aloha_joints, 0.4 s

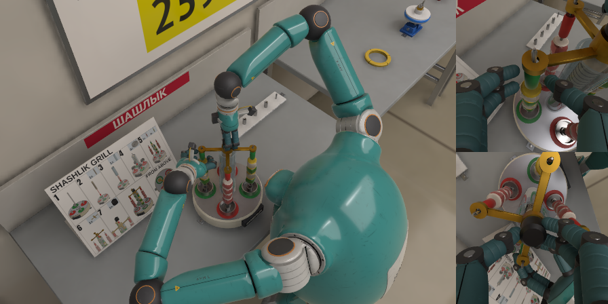R joints 143 51 -105 109 -49 73 113, 366 -48 342, 1 0 -100, -75 66 -1, 22, tips 0 -20 145, 12 19 146, -12 18 146. L joints 73 64 -54 123 -91 41 -92, 432 2 268, 22 -79 -57, -96 -27 1, 30, tips 0 24 145, 12 -23 147, -12 -23 147. Torso joints 474. Base. Camera -37 625 1334, 31 -51 -80, -86 -51 0
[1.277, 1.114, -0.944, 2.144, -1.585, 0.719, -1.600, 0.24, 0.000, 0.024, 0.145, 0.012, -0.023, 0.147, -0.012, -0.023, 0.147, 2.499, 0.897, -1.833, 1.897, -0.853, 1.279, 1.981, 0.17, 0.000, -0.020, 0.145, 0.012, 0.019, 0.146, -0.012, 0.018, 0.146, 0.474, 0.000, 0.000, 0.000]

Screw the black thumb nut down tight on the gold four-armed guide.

[1.284, 1.118, -0.939, 2.152, -1.589, 0.722, -1.591, 0.24, 0.000, 0.025, 0.145, 0.012, -0.023, 0.147, -0.012, -0.023, 0.147, 2.660, 0.854, -2.026, 1.909, -0.725, 1.174, 2.706, 0.05, 0.000, -0.001, 0.137, 0.012, 0.005, 0.141, -0.012, 0.003, 0.141, 0.472, 0.000, 0.000, 0.000]
